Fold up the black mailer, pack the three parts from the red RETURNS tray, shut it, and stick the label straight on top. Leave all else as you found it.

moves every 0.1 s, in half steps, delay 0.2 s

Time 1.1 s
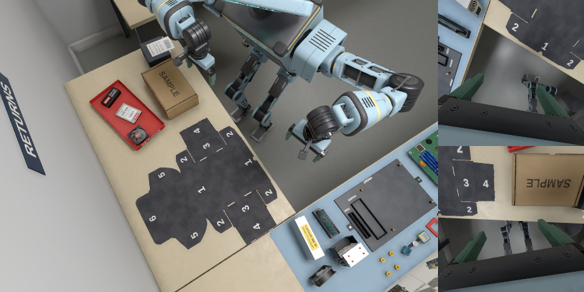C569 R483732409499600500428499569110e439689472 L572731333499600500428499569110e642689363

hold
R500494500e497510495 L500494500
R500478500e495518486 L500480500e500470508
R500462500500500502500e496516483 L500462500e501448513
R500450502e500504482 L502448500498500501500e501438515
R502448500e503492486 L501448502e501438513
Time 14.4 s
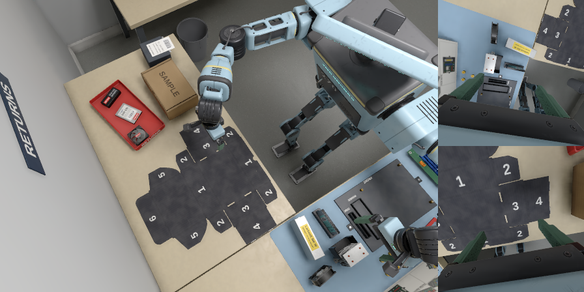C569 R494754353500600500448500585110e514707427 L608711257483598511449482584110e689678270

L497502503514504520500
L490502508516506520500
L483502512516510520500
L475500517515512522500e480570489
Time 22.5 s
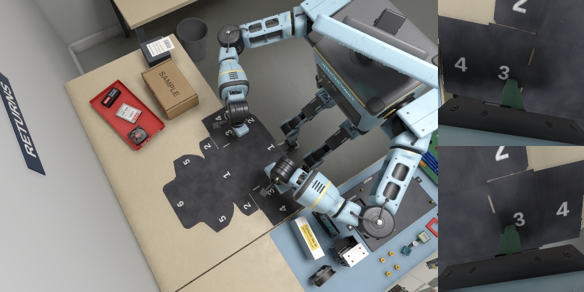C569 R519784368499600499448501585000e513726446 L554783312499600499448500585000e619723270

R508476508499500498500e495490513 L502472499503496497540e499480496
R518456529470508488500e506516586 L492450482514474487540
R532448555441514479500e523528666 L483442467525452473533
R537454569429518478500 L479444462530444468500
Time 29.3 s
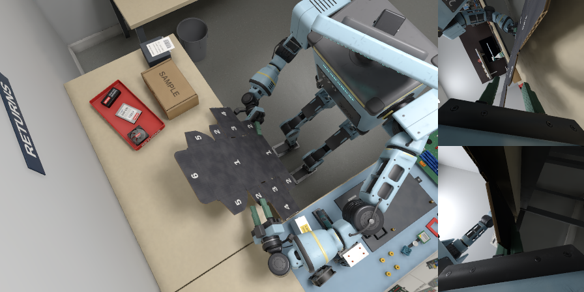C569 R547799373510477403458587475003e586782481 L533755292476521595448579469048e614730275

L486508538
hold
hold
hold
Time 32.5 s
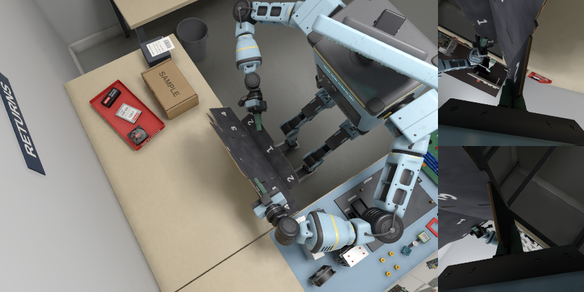C569 R547783372515531406558574534003e530736496 L532751310460535585417524451003e631734268

R478486488525502457500e455430456 L511502507484502525500
R475486486529502451500e462438454 L513502507483500529500
R471486483532502444500e470454453 L517504508480500530500
R468490480534502438500e478476455 L516506510477502534500
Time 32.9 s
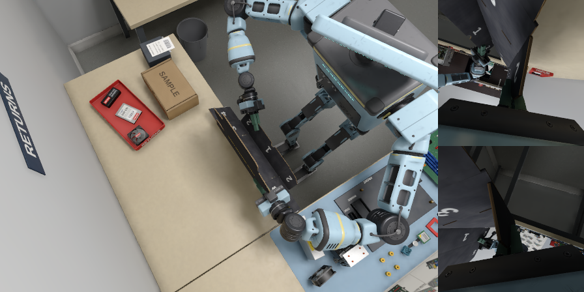C569 R544780371524539411573553543003e520721488 L534751311455536582414509449003e636735267

R468494480534502436500e484500457 L516508510477502535500
R471496483529502448500e490516465 L515508508481502528500
R482498489515502471500e498520485 L507506504490500514500
R497498497498502500500e506518510 L503504503495500505500
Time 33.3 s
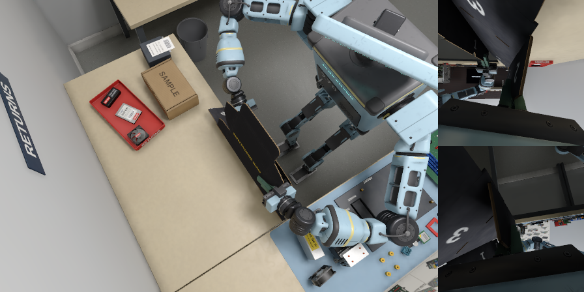C569 R538778368546547425586499552003e515715478 L538751313445535576417477450003e645737266

R511500505483502527500e516524535 L503502505494502507500
R520502511472502545500e525528549 L505504505491502510500
R522504512469500552500 L507504506491500510500
R520506511471500551500 L505506503493500511500
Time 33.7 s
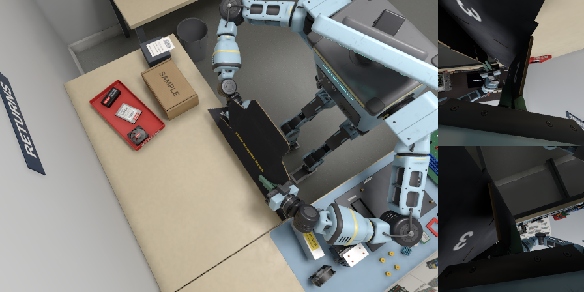C569 R537778367547548426586495551003e516719479 L539752314442534574419467452002e648737266

R518508511474500547500 L504506501494500507500
R515508508478500538500 L500504500497500503500
R505506503489500520500 L500504500498500501500
R500502500
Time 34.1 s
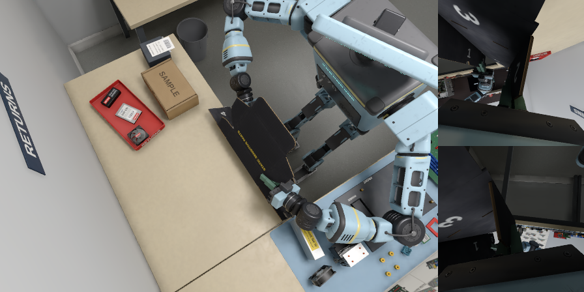C569 R542779370530543415580538547003e520722488 L540752315439533573422459453002e650738266

hold
L498502500
hold
Le499478489
Le498460483
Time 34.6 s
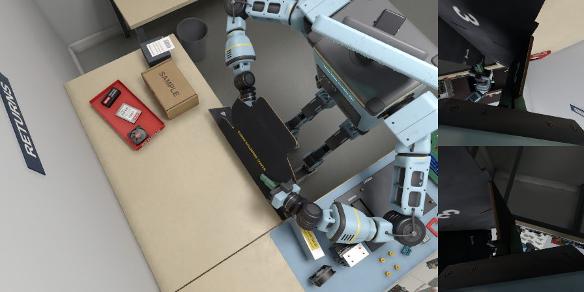C569 R543779371526541413576547545003e521723489 L540753315439533572422458453002e651738266

Le496458484
Le495460486
L500502498e495462488
Le494464490
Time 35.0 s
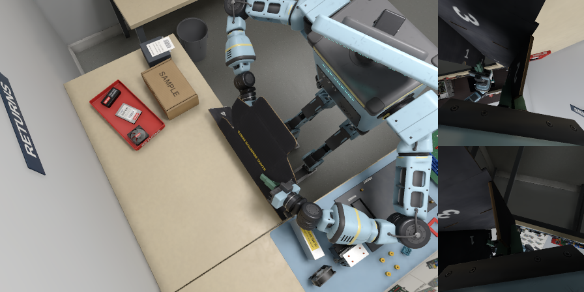C569 R543779371526541413576547545003e521723489 L540753315439533572422458454002e650732264

Le494464490
R499502498500502500500 Le492464492
Le491466494
Le491466494
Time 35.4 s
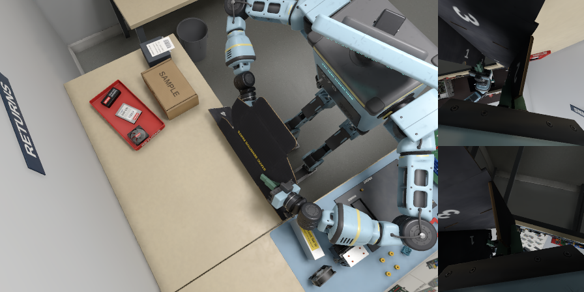C569 R543779371527541413576547545003e521723489 L540752315439533572422458454002e649724261

Le491472496
hold
L499502498
hold
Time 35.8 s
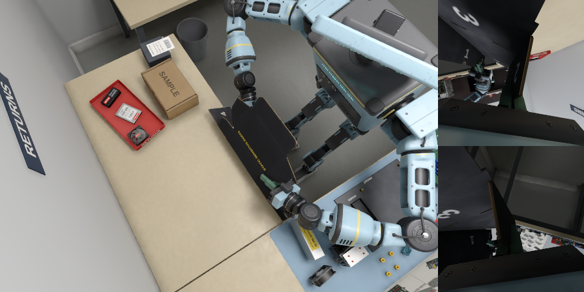C569 R543779371526541413576547545003e521723489 L540752315439532572422458454002e648718260

hold
R494492499506502491500 L493520496495500503500
R493484496512502478500 L484540490e488532507
R489476493518502467500 L473550485505500487500e470540513
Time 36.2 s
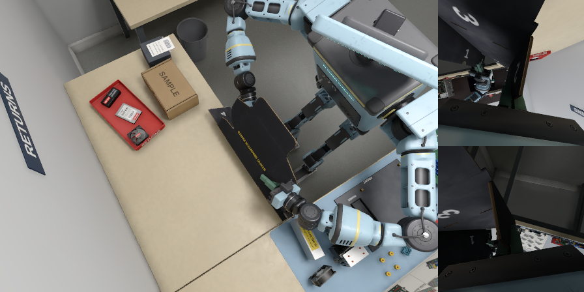C569 R543779371527542413576546545003e521723489 L540753315439533572422458454002e648718260

R486474490522502462500 L464554481516500467500e450540519
R482476489522502460500 L458554477527500449500e432542524
R482480489519502466500 L462550480531500442500e426544531
R487490493512502478500 L476530488520500460500e451528523
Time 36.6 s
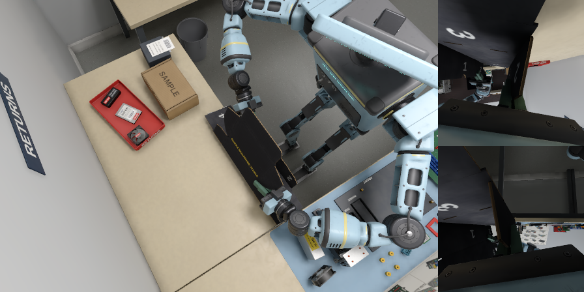C569 R541774370538546420584518551003e519718486 L534763311444535575417473451002e642725263

hold
hold
hold
hold
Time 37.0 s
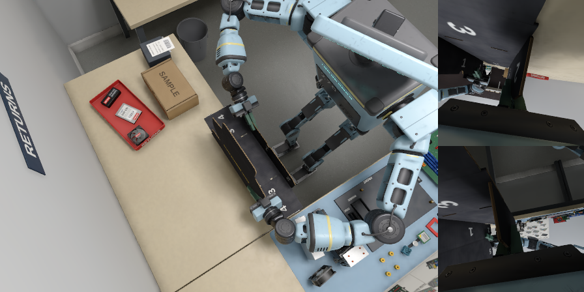C569 R540772368544547423586503551003e517717483 L529768308452536580414500449002e631731267

R498500500500502500510
hold
hold
R500500500500500500500
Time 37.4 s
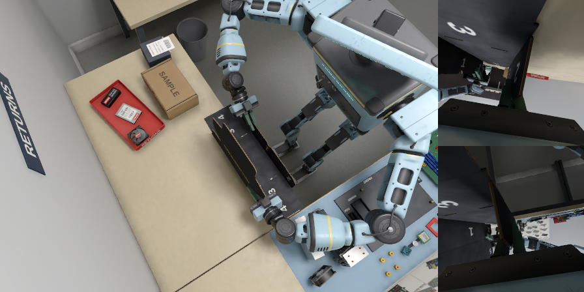C569 R539772368544547423586503551013e517717483 L530768308452536580414500449002e631731267

R499502504503500503500
R488506524523498514500e493454496
R474508547543496525500e491422496
R466510553551490535500e489412479
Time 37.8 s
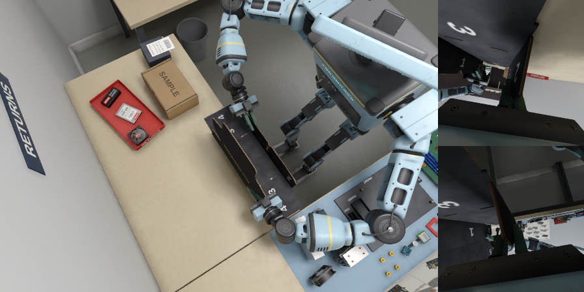C569 R539772369543550425586504551013e517716483 L530768308452536580414500449002e631731267

R465512549552482542500e487418460
R466512529546458546500e481432427
R468512506540428547500e477450400
R474508489535412544500e481464384
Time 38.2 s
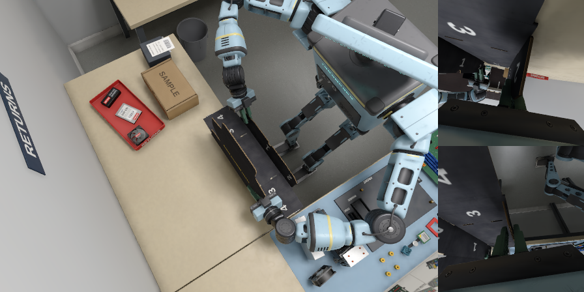C569 R532774380530583453578508562013e515699479 L530768308452536580414500448002e632731267

R479500476527406542500e490468382
R487500470519402538500e498474392
R492498465512400536500e502476408 L502504500
R498500465504400532500e508480426
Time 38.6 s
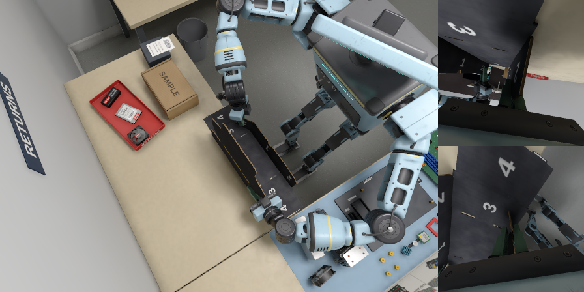C569 R527775377517598489520507598013e511690456 L529768308452536580414500449002e631731267

R503500464501398529500
R511502466498398524500
R518502467496396517500e505498472
R524500471493396513500e504496483
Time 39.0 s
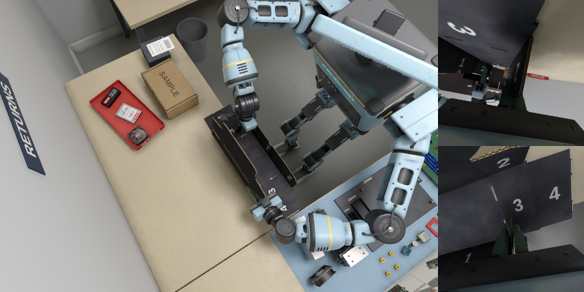C569 R527775369497600498446500584013e513686440 L530768308452536580414500449002e631731267

R529500474494396509500e502498490
R534502480494394507500e499504496
R536502486495396503500e498506501
R524502496498426501500e499504506
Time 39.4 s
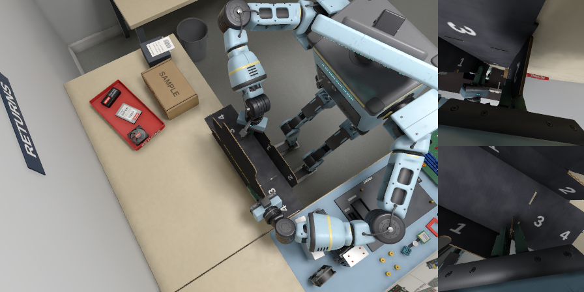C569 R533775363493599488402495521014e514685435 L530768309452536580414500449003e631731267

R510502500498468500500
R493500504501522496500
R475498508505570495497
R468490515510594492496e501492496
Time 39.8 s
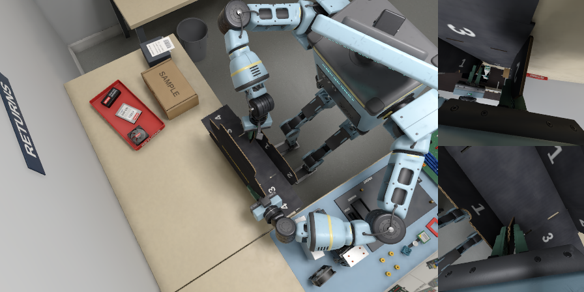C569 R537776361496599484402493480013e514686435 L529768309451536580415501448003e632731267

R471478518511600488500e504482501 Le498498500
R474456520512602486500e506472510
R478434521510600486500
R465442526491576477503
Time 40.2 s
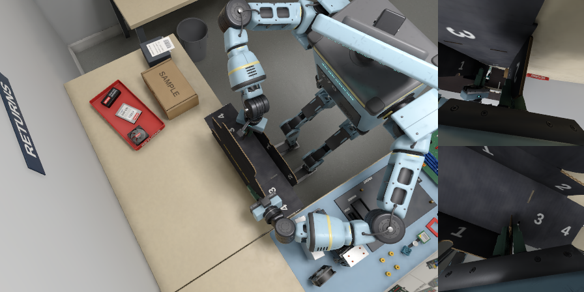C569 R531772364495600495411498546009e514684435 L530768309453536580414501449003e631731267

R441478537465544467500
R421510544450524461500
R411520544446514462500e500588642
R403530534450508469500e509586603
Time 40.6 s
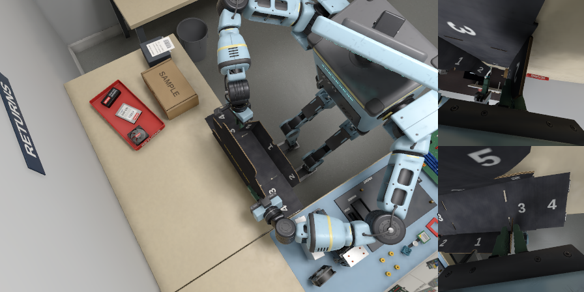C569 R520763371512598481445522581012e512684451 L530768308453536580414500449002e631731267

R398538520454504476500e507586553
R397538493469502484500e498570493
R400528463483500494500e486550439
R437522429479500495500e488548425
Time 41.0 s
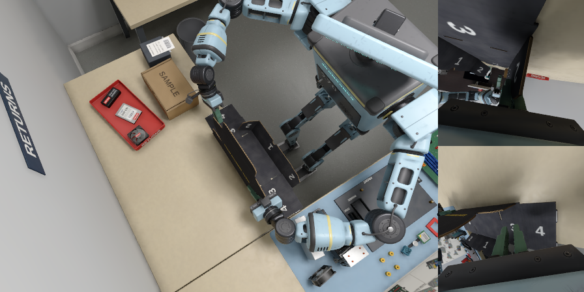C569 R499771377531581449459559570012e513703473 L530768309453536580414500449002e631731267

R485528412467504490500
R526524447469506499500
R553516503483508512500
R565510530488512522500
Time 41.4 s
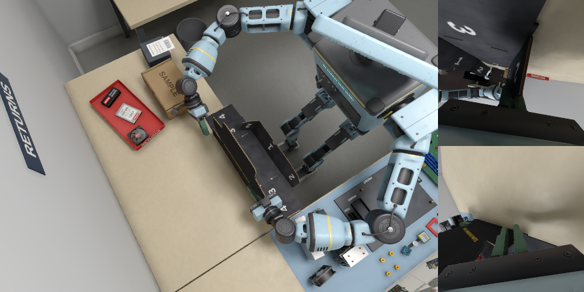C569 R489777363534567435465574558012e511715461 L530768309453536580414500449002e631731267

R570516524489514528500e518480579
R569520505495512528500e505464536
R567522488508506518500e489440485
R552504472516502512500e479416443
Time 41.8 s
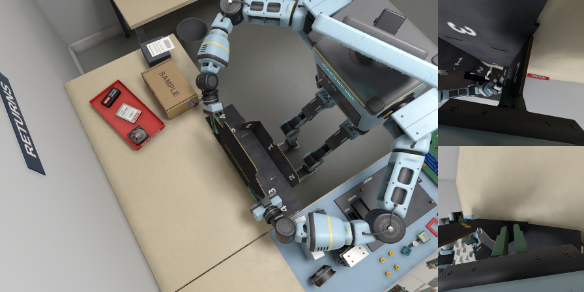C569 R499778367518564426459574554013e515715477 L530768309453536580414500449002e631731267

R541504469522502512500e481420427
R531504466522504512500e487452427
R523502458522504512500e491490438
R512502451521504514500e493508438
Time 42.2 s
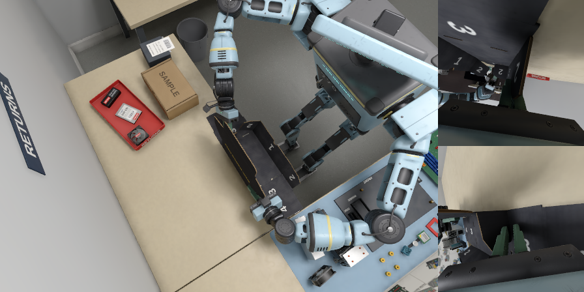C569 R513780362507574433451561562012e512701468 L530768309453536581414500450002e631731267

R501502445518506519500e495504429
R486500441515508522500
R483500461506506516500
R495500519491498494500
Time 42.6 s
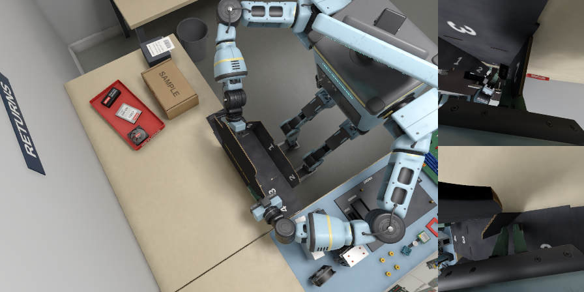C569 R515781351495582444447546572012e510699454 L530768309453536580414500449002e631731267

R502498575483492477500
R491486593484494480500e510486610
R482472588493494486500
R493466587503484488500
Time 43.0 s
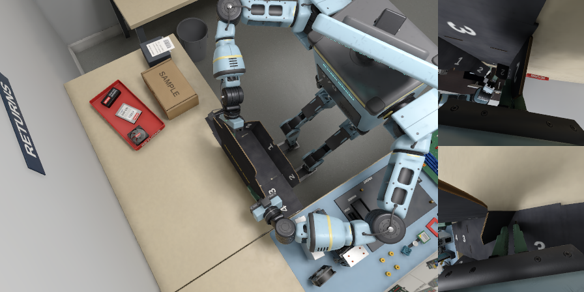C569 R514781356499580440449551569012e510700458 L530768308453536580414500449002e631731267

R509464587511476488500
R522462588515470489500
R524466576513472489500
R516480543508484492500
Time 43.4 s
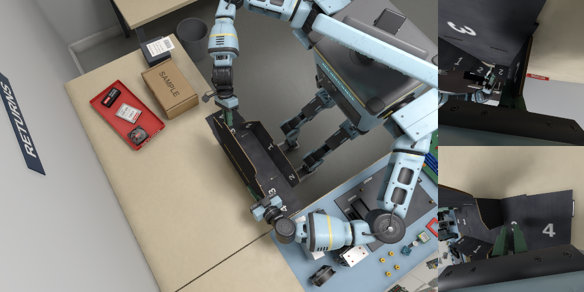C569 R512773378514581444445554564012e514697477 L530768309453536580414500449002e631731267

hold
hold
hold
hold
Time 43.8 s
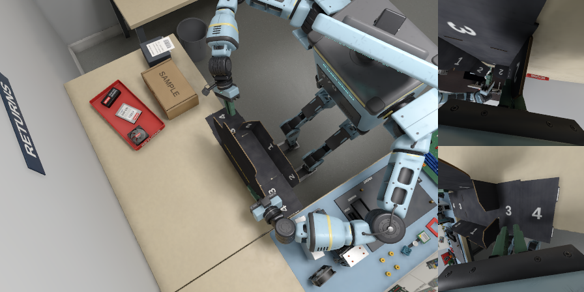C569 R515769385522583450441553561012e517697485 L530768309453536580414500449002e631731267

hold
R498502500
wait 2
R511504530492470517540
R522508559484442531540e527516556
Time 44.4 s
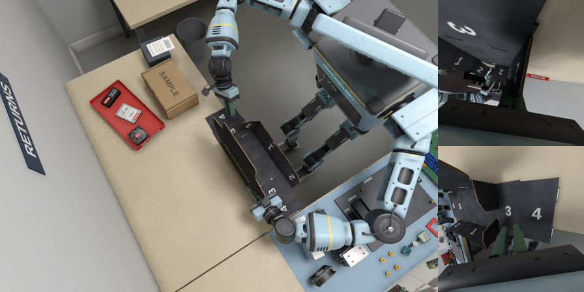C569 R514770386522584450441553561012e517697485 L530768309453536580414500449002e631731267

R528510571481432534540e537516569
R528510569481430534540e538520563
R526512568481430536540e542518562
R526518568482434533540e543518558
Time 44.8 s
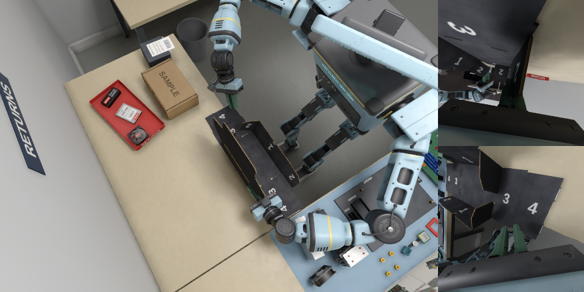C569 R517771394524583450420546538012e522700495 L530768309453536580414500449002e631731267

R521540557486452525540e534520539
R518570537492474515540e515522516
R520584501499488506540e484518482
R522576468501496502540
